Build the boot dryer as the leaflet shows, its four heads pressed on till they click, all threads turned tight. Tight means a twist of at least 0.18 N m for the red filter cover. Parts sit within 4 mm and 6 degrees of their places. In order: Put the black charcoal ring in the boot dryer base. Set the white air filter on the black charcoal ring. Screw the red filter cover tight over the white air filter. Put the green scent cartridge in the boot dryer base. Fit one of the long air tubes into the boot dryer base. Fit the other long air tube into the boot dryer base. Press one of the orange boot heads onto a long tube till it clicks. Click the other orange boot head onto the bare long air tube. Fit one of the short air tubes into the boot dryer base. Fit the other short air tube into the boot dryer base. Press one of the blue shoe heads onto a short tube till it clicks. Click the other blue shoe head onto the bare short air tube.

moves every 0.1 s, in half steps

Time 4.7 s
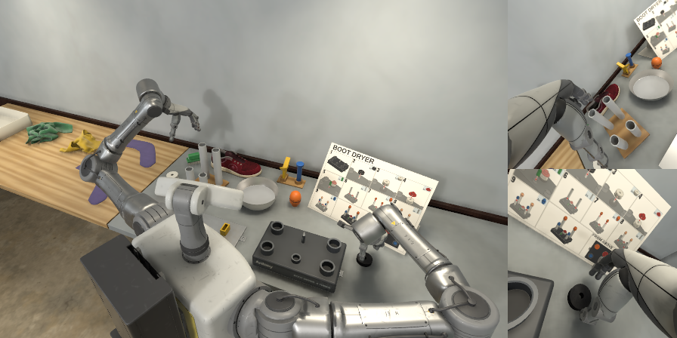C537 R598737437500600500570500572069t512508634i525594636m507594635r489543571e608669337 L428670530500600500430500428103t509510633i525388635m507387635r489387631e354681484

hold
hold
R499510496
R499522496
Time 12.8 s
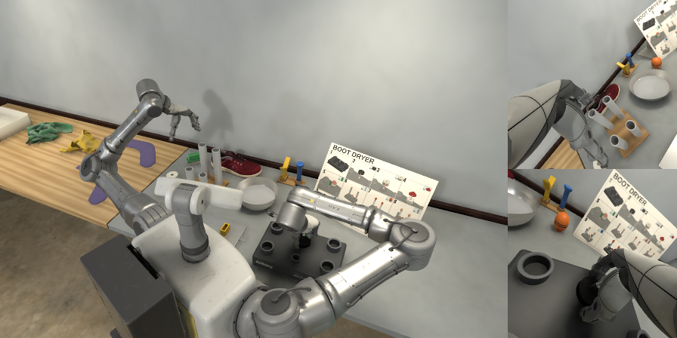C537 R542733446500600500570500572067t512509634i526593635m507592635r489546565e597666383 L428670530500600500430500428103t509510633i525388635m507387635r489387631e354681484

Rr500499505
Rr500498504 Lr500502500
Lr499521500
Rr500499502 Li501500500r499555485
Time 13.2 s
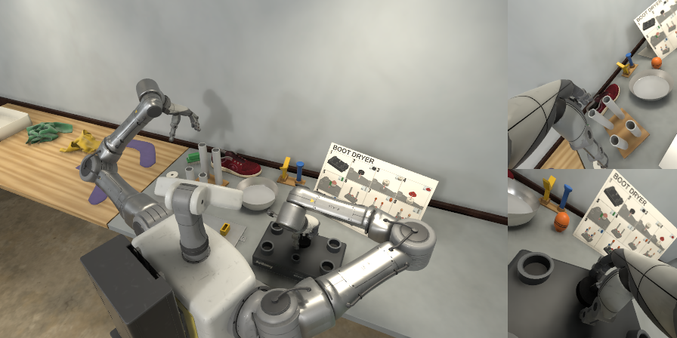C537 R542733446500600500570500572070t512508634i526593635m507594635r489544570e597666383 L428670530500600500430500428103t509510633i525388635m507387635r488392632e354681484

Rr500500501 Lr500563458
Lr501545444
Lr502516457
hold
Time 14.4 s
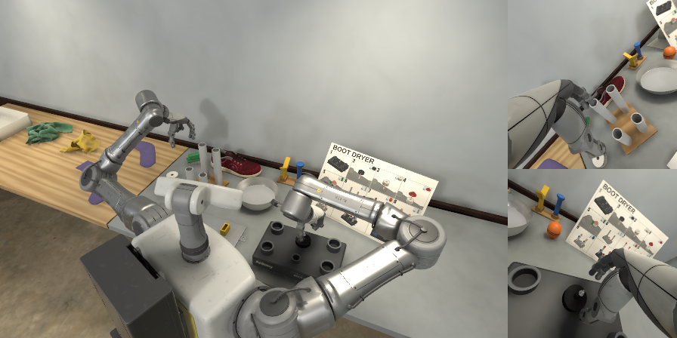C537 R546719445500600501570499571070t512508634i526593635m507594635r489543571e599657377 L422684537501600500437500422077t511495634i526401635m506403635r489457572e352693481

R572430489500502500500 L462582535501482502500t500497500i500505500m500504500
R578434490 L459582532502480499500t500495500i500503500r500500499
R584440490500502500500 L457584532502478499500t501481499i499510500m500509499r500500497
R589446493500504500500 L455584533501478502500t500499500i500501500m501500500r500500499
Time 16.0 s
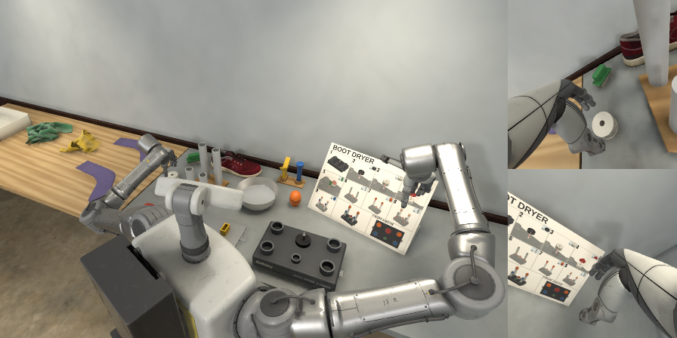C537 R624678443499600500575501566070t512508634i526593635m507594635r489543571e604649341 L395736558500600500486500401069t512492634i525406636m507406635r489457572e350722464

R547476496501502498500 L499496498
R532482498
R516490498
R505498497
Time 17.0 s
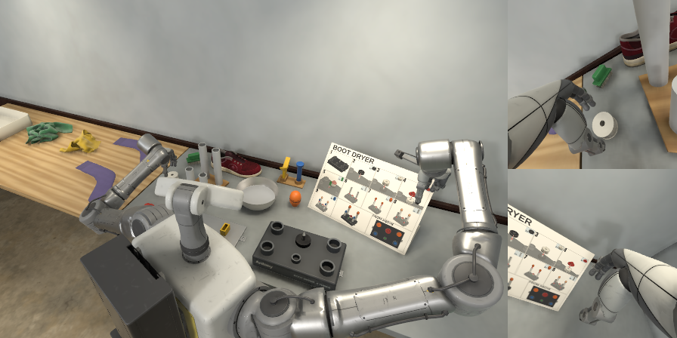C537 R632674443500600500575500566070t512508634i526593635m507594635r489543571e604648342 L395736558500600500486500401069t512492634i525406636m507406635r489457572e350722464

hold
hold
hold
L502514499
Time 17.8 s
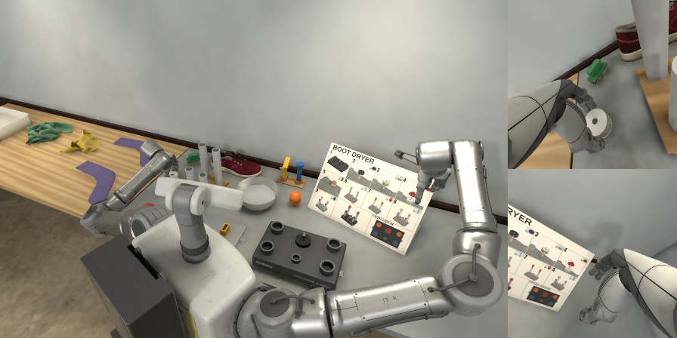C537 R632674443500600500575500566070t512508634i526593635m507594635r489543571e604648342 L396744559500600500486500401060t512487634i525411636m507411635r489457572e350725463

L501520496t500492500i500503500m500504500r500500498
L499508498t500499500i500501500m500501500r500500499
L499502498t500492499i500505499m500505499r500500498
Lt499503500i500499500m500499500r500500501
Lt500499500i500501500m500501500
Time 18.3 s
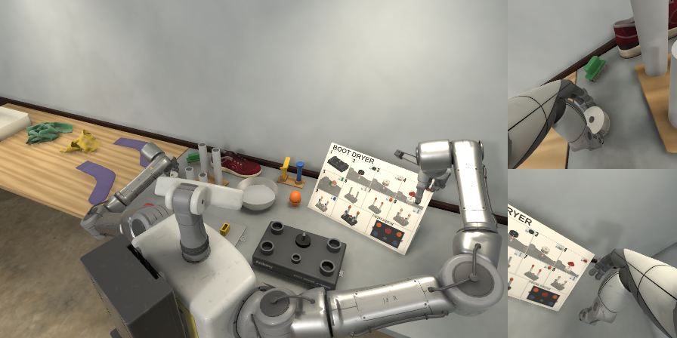C537 R632674443500600500575500566070t512508634i526593635m507594635r489543571e604648342 L396746559500600500486500401054t513483634i525413635m507413635r489457570e351726462

Lt500498500i500504500m500504500
Lt501493500i500508500m500508500
Lt502490500i500510500m500511500
Lt500498500i500501500m500501500
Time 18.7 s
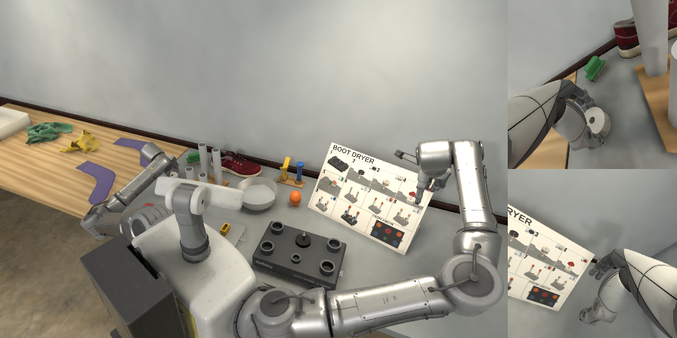C537 R632674443500600500575500566070t512508634i526593635m507594635r489543571e604648342 L396746559500600500486500401048t513482634i526419636m507418636r489457571e351726462

Lt501489498i500502499m499503498r500500498
Lt501481496i499504499m499506497r500500497
Lt502479496i499508499m500509498r500500497
Lt501480496i499510499m500512498r500500497
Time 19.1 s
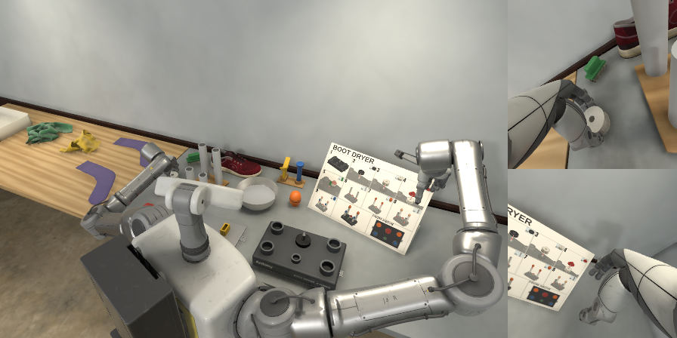C537 R632674443500600500575500566070t512508634i526593635m507594635r489543571e604648342 L396746559500600500486500401046t514479634i526417635m507416635r489457568e351726462

Lt501481496i499511498r500500497
Lt501481496r500500497
Lt501480496r500500497
Lt501480496r500499497
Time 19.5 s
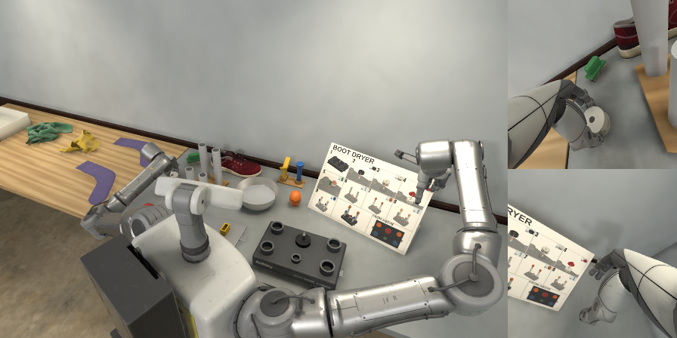C537 R632674443500600500575500566070t512508634i526593635m507594635r489543571e604648342 L396746559500600500486500401046t514480634i526418635m507417635r489456564e351726462

L499494498t501480496i499509499r500499497
L501476498502508499500t501480496r500499497
L503454495502516499500t501480496r500499498
L508434492500526500500t501480496m500511497
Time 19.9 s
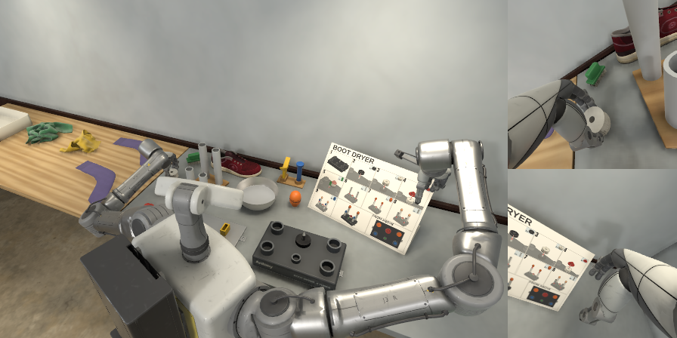C537 R632674443500600500575500566070t512508634i526593635m507594635r489543571e604648342 L397740558500600501478501403046t514480634i526418635m507417635r489455561e350724462

L517420485500536500500t501480496r500498499
L531410475500544500500t501480496
L545406465500548500500t501480496
L557410456500550500500t501480496
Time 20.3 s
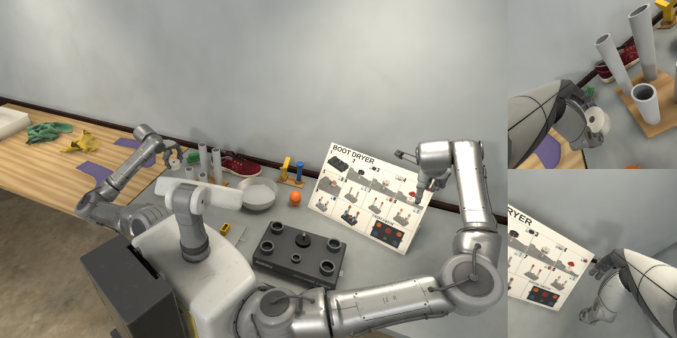C537 R632674443500600500575500566070t512508634i526593635m507594635r489543571e604648342 L405721553500600501447501415046t514480634i526418635m507417635r489453560e347713467

L564420452498550501500t501480496
L570428446498550499500t501480496
L576436443499550498500t501480496
L580444441499550498500t501480496
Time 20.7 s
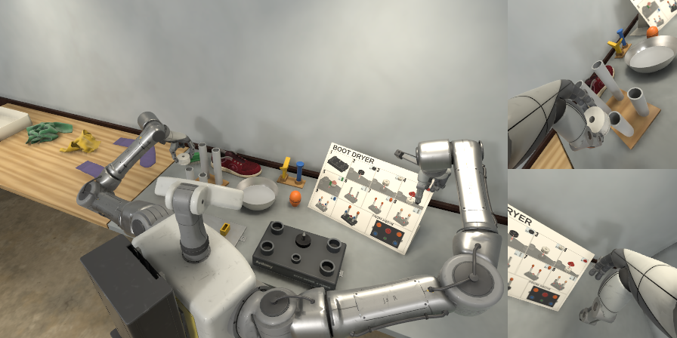C537 R632674443500600500575500566070t512508634i526593635m507594635r489543571e604648342 L420707542500600501419500441046t514480634i526418635m507417635r489453560e349705473

L583450439498548501500t501480496
L586458436498546501500t501480496
L588466433498546499500t500480496
L590474433497544497500t500480496
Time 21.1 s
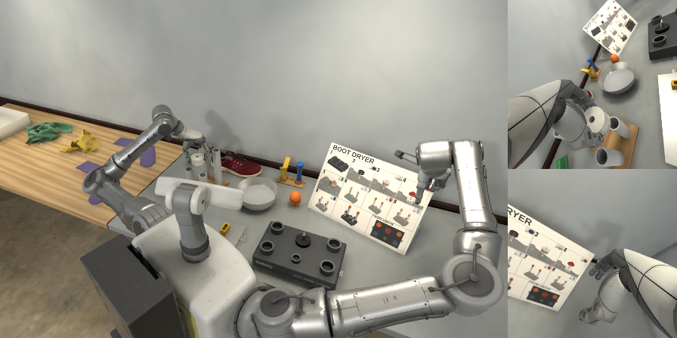C537 R632674443500600500575500566070t512508634i526593635m507594635r489543571e604648342 L439698528499600501404499473046t514480634i526418635m507417635r489453560e353696481

L590482433499544498500t500480496
L590488433499542498500t500480496
L591494430498540499500t500480496
L591500430498540499500t500480496
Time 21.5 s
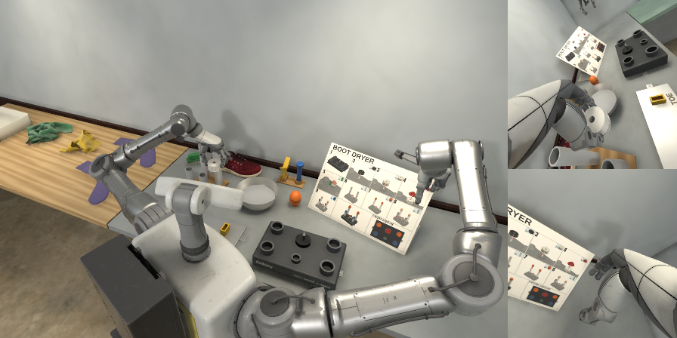C537 R632674443501600500575500566070t512508634i526593635m507594635r489543571e604648342 L459697514498600501400498504046t514480634i526418635m507417635r489453560e360686489

L591504428499540496500t500480496
L589506429499538496500t500480496
L586508427499536496500t500480496
L586508427499534496500t500480496
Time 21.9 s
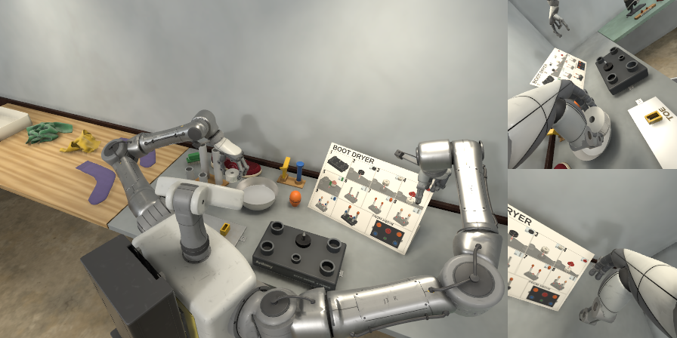C537 R632674442500600500575500566070t512508634i526593635m507594635r489543571e604648342 L478699499499600501405499532046t514480634i526418635m507417635r489453560e371675498

L589510429499534496500t500480496
L590510426499534498500t500480496
L588510425499532498500t500480496
L587508423499530498500t500480496
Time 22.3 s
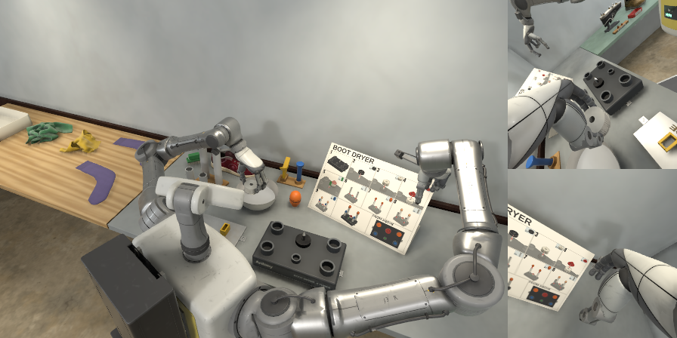C537 R632674443500600500575500566070t512508634i526593635m507594635r489543571e604648342 L497701483500600501416499554046t514480634i526418635m507417635r489453560e396684511

L587508423499530498500t500480496
L586510425499530498500t500480496
L586512425499528498500t500480496
L586514425499526498500t500480496
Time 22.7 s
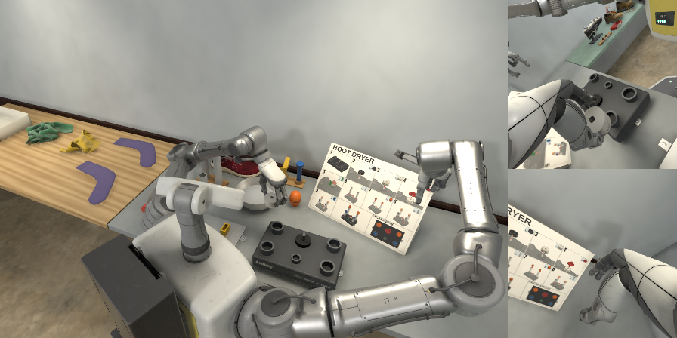C537 R632674442500600500575500566070t512508634i526593635m507594635r489543571e604648342 L516704467499600501430499571046t514480634i526418635m507417635r489453560e425690516

L584516426499526498500t500480496
L582520426499526498500t500480496
L580524429499526498500t500480496
L571526440499522498500t500480496
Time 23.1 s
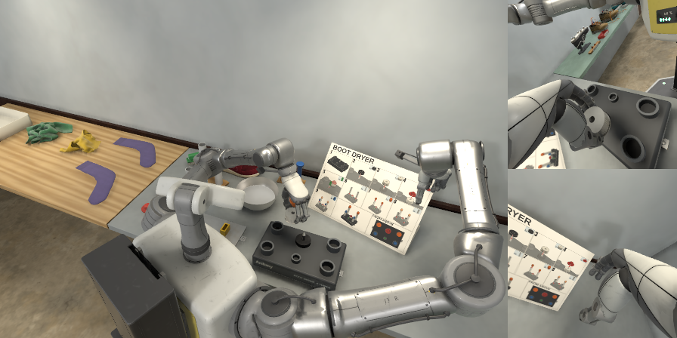C537 R633674442500600500575500566070t512508634i526593635m507594635r489543571e604648342 L534709452499600501445499584046t514480634i526418635m507417635r489453560e451694513

L557528450499518498500t500480496
L538528465499512498500t500480496
L523524477499508498500t500480496
L510514491t500480496
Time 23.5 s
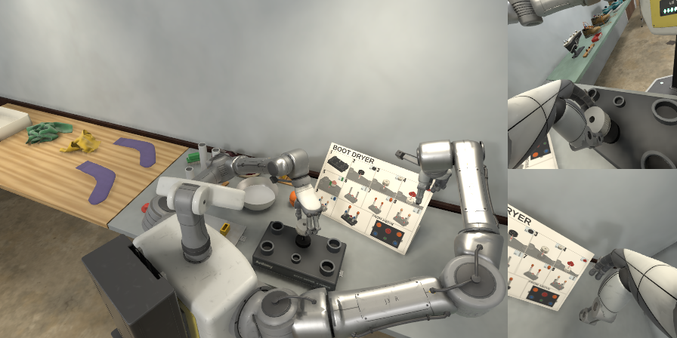C537 R633674442500600500575500566070t512508634i526593635m507594635r489543571e604648342 L542714445499600500453499588046t514480634i526418635m507417635r489453560e463698508

L501504498499502498500t500480496
Lt500480496
Lt500480496
Lt499480496
Lt499480496
Lt499480496
Lt499480496
Lt499480496
Lt499480496
Lt499480496
Lt499480496
Lt499480496
L496500501t499480496
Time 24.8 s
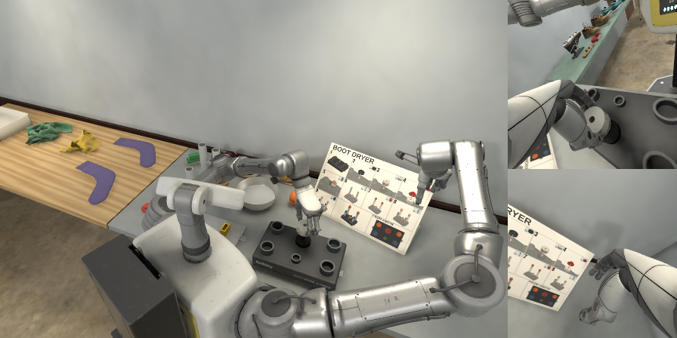C537 R633674442500600500575500566070t512508634i526593635m507594635r489543571e604648342 L542715446500600500453500588046t514480634i526418635m507417635r489453560e463698508

Lt499480496
Lt499480496
Lt499480496
Lt499480496
Lt499480496
L498500501t499480496
L499504502t499480496
L498510501t499480496
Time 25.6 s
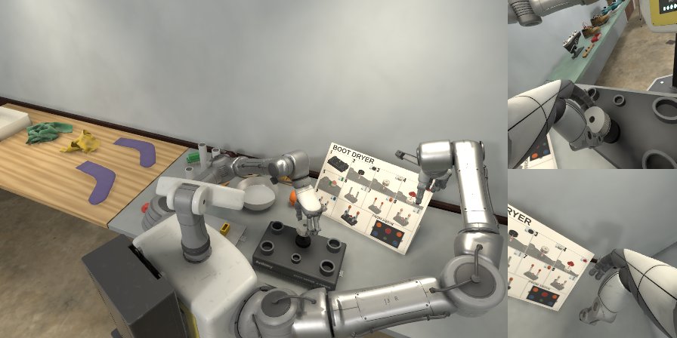C537 R633674442500600500575500566070t512508634i526593635m507594635r489543571e604648342 L542715446500600500453500588046t514480634i526418635m507417635r489453560e463699508

L498516499t499480496
L498520499t499480496
L498522501499500498500t499480496
L498524501t499480496
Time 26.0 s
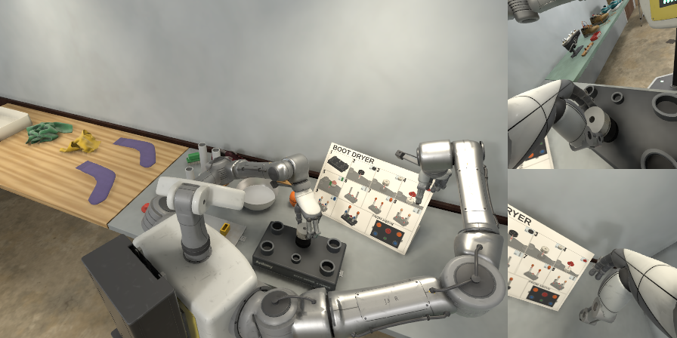C537 R633674442500600500575500566070t512508634i526593635m507594635r489543571e604648342 L542720446500600500453500588046t514480634i526418635m507417635r489453560e462702508

L498526501t499480496
L498524499t499480496
L498520499t499480496
L496516499t499480496
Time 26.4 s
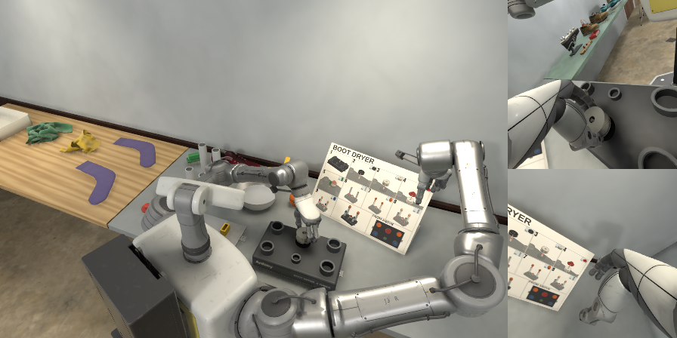C537 R633674442500600500575500566070t512508634i526593635m507594635r489543571e604648342 L542725446500600500453500588046t514480634i526418635m507417635r489453560e461705507

L496512501t499480496
L498504501t499480496
Lt499480496
Lt499480496
Lt498480496
Lt499490499i499505500m500506499
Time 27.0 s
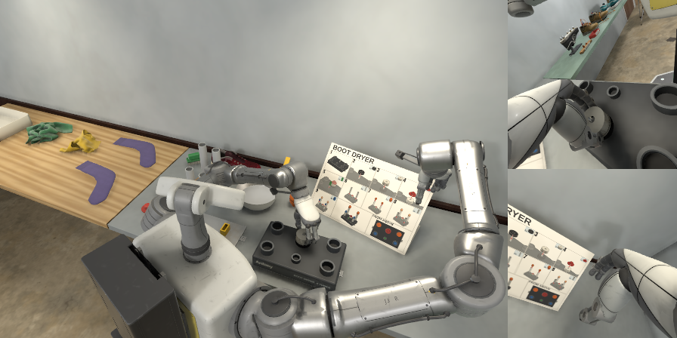C537 R633674442500600500575500566070t512508634i526593635m507594635r489543571e604648342 L542727446501600500453500588047t513481634i526418636m507417635r489453560e460706507

L498498499t500501500i500501500m500501500
Li500499500m500499500
hold
Lt500499500i500498500m500499500
Lt500501500m500499500
Lt499504500i500495500m500495500
Lt499509500i500492500m500491500r500502505
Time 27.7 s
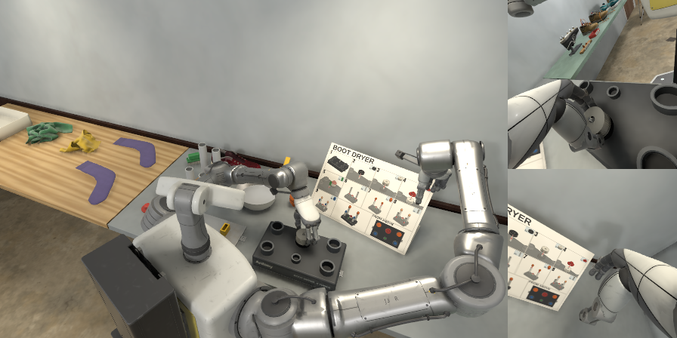C537 R633674442500600500575500566070t512508634i526593635m507594635r489543571e604648342 L542727446501600500453500588055t513485634i526414636m507412635r489453560e460706507

Lt499509500i500491500m500491500r500503507
Lt499506500m500496500r500503507
Lt500502500r500501506
L498486501500498500500
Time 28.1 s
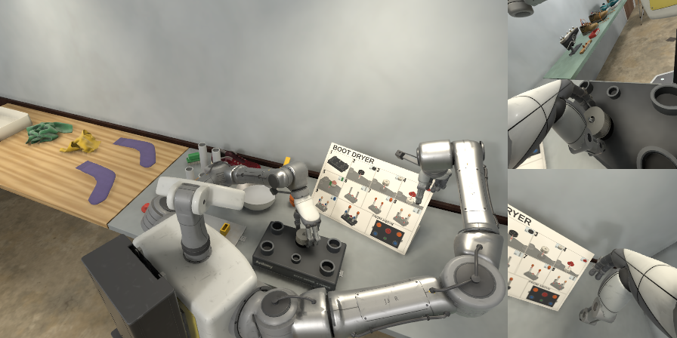C537 R633674442500600500575500566070t512508634i526593635m507594635r489543571e604648342 L542727446500600500453500588069t512492634i526407636m507406635r489457569e460706507

L498468499500496500500r500500503
L495454503500490500500
L492448510500486500500
L483446523500480500500
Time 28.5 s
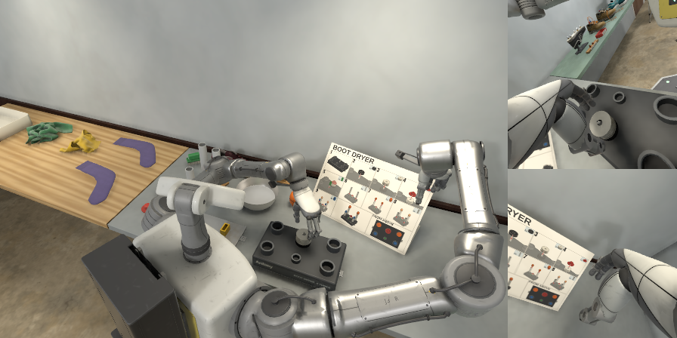C537 R633674442500600500575500566070t512508634i526593635m507594635r489543571e604648342 L541717447500600500446500584069t512492634i526407636m507406635r489457571e460701509

L473444538500476500500e467476517
L462444558500472500500
L452448575500468500500
L444458583500464500500
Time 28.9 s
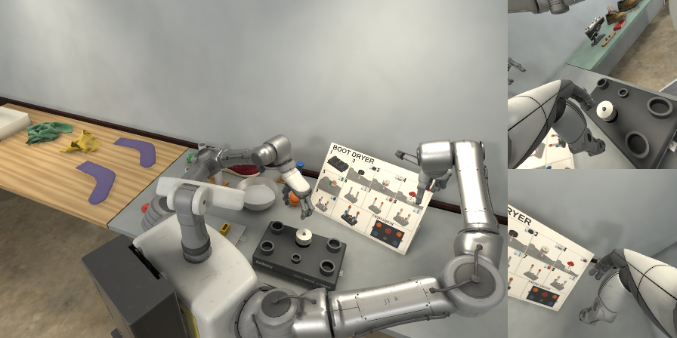C537 R633674442500600500575500566070t512508634i526593635m507594635r489543571e604648342 L533705461501600500428500569069t512492634i526407636m507406635r489457571e448695513

L439472589501464502500
L437486589501464502500
L437496589500464500500
L444502583500468500500
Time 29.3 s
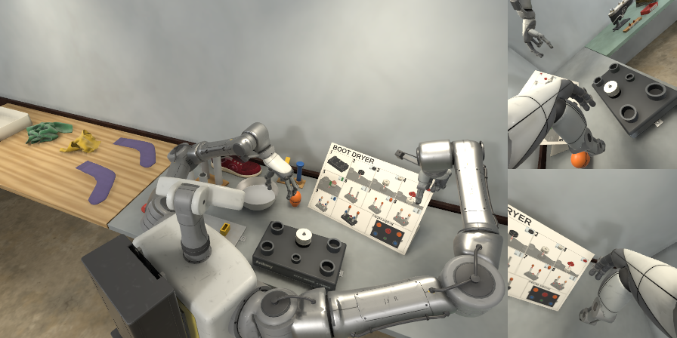C537 R632674442500600500575500566070t512508634i526593635m507594635r489543571e604648342 L519703481501600500412501547069t512492634i526407636m507406635r489457571e425691516

L451506573501472502500
L462506558501478502500
L473504540501484502500
L483502523501490502500
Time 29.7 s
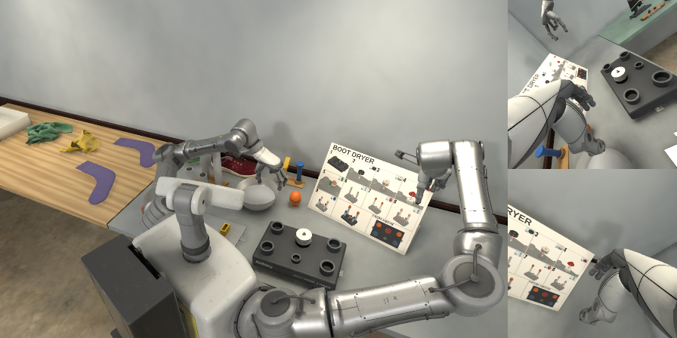C537 R632674442500600500575500566070t512508634i526593635m507594635r489543571e604648342 L512704493500600499406500533069t512492634i526407636m507406635r489457571e411690515

L492500510
L498498501502500499500
L499498498
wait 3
L499498496
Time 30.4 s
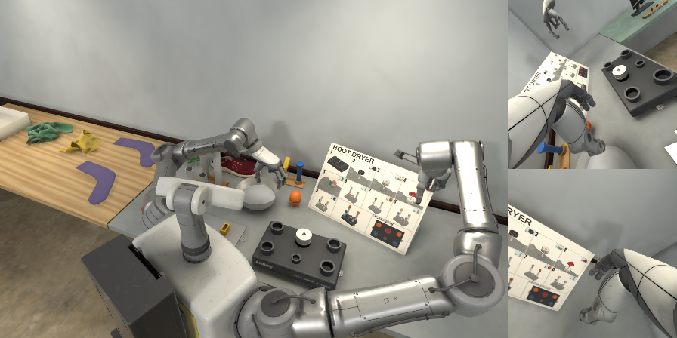C537 R632674442500600500575500566070t512508634i526593635m507594635r489543571e604648342 L512704493500600500406500533069t512492634i526407636m507406635r489457571e409689515

hold
L499498498
hold
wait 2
R498492499e499492504 L499494498
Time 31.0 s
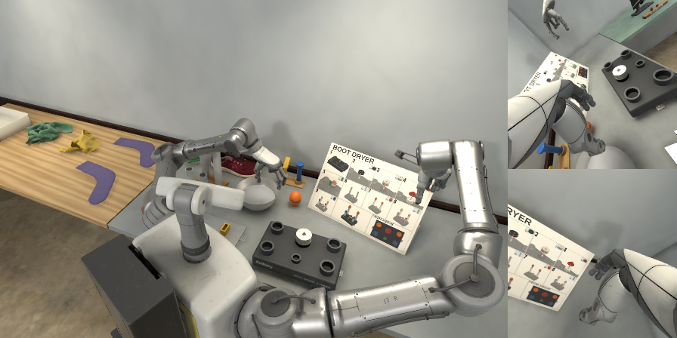C537 R632674442500600500575500566070t512508634i526593635m507594635r489543571e604648342 L512704493500600500406500533069t512492634i526407636m507406635r489457571e410689515

R498482499e499482504 L499484498e504488501
R498472499e500474506 L498472499e504478501
R498462499e500468506 L498462499e504468501
R498452499e500462508 L498454499e506462500
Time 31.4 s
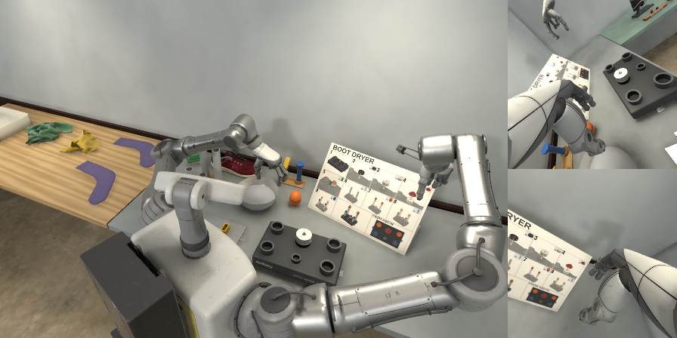C537 R632669443500600500575500566070t512508634i526593635m507594635r489543571e604642342 L512699493500600500406500533069t512492634i526407636m507406635r489457571e410684515

R498448499e500458508 L499448498e506456500
R499452498e500458506 L499450498e504456501
R499456496e500460506 L498456499e504460501
R497460497e502464506 L498462499e504466501
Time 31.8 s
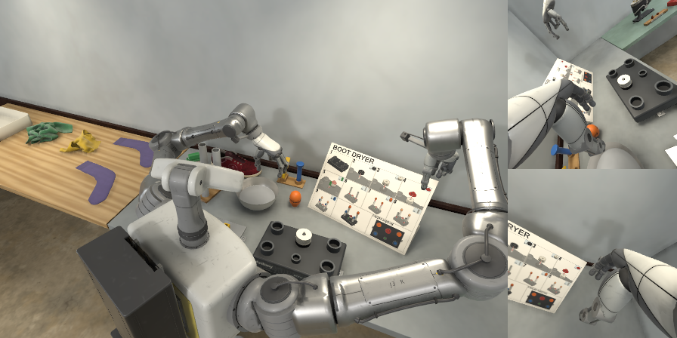C537 R632658442500600500575500566070t512508634i526593635m507594635r489543571e604633342 L512688493500600500406500533069t512492634i526407636m507406635r489457571e410675515

R498456499e502462506 L499458498e504462501
R498456499e500458506 L499456498e504458501
R499458498e500462506 L498458499e504462501
R499462498e502466506 L498462499e504466501
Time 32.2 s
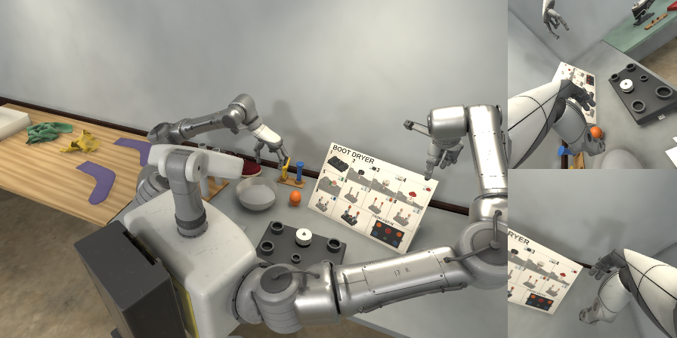C537 R632649442500600500575500566070t512508634i526593635m507594635r489543571e604624342 L512679493500600500406500533069t512492634i526407636m507406635r489457571e410666515

R498460499e502462506 L499460498e504462501
R498456499e500460506 L499456498e504460501
R497458497e500464506 L498458499e504464501
R497462497e502468506 L498464499e504468501
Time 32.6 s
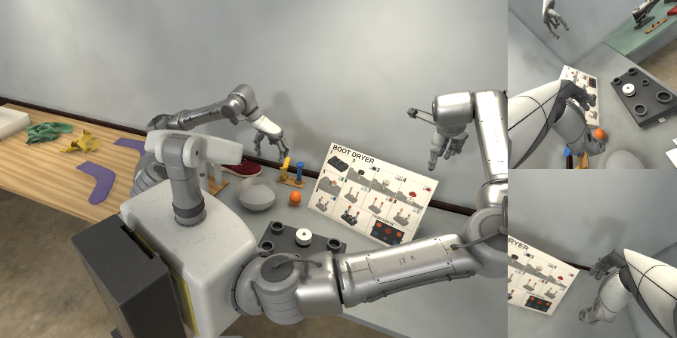C537 R632641442500600500575500566070t512508634i526593635m507594635r489543571e604615342 L512671493500600500406500533069t512492634i526407636m507406635r489457571e410657515

R499462498e502464506 L498462499e504466499
R499458498e502460506 L499458498e504460501
R498456499e500458508 L499456498e504458501
R498456499e500460508 L497458497e504462501
